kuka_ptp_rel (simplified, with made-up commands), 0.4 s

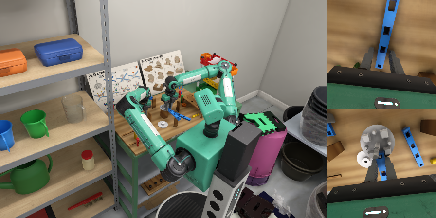R joints 129 40 -116 115 -63 79 76, 497 -170 117, 0 0 -100, -19 -98 0, 18. L joints 117 1 -124 76 -53 67 -134, 634 -53 31, 2 -1 -100, -23 -97 1, 36. Torso joints 453. Base. Camera -418 921 1166, 53 -60 -60, -71 -70 7

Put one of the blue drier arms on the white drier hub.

R: PTP_REL {A1 -0.05, A2 0.07, A3 0.01, A4 -0.09, A5 0.07, A6 0.03, A7 -0.14}
R: GRIP(32.9)
L: PTP_REL {A1 -0.21, A2 -0.09, A3 0.04, A4 -0.14, A5 -0.11, A6 0.08, A7 -0.37}
L: GRIP(4.3)
